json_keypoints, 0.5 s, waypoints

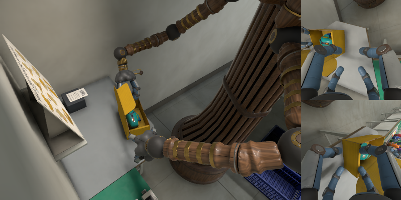R 657 -35 876, -14 67 -73, 59 64 48, 76, tips 0 -48 179, 48 0 179, 0 48 179, -47 0 179. L 614 331 934, 10 -51 -85, -81 45 -37, 76, tips 0 47 179, 48 0 179, 0 -48 179, -48 0 179. Base. Camera 699 798 1808, -14 -65 -75, -99 14 6
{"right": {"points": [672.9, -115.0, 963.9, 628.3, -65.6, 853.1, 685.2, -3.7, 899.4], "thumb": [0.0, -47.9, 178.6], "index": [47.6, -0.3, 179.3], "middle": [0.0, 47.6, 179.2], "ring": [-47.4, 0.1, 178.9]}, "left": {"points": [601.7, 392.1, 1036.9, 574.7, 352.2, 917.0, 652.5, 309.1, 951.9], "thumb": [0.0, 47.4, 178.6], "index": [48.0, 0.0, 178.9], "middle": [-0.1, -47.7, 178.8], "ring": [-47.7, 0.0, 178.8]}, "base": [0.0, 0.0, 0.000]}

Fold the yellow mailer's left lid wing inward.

{"right": {"points": [672.0, -113.9, 957.8, 631.9, -61.8, 849.6, 679.9, -8.7, 887.7], "thumb": [0.0, -48.2, 178.7], "index": [42.7, -6.2, 178.3], "middle": [-5.7, 42.2, 177.6], "ring": [-47.5, 0.1, 178.8]}, "left": {"points": [649.7, 358.4, 1036.0, 622.2, 321.2, 915.3, 700.4, 277.2, 949.2], "index": [48.1, 0.0, 178.8], "middle": [-0.1, -48.6, 178.8], "ring": [-48.0, -0.2, 178.5]}, "base": [0.1, 0.0, 0.000]}
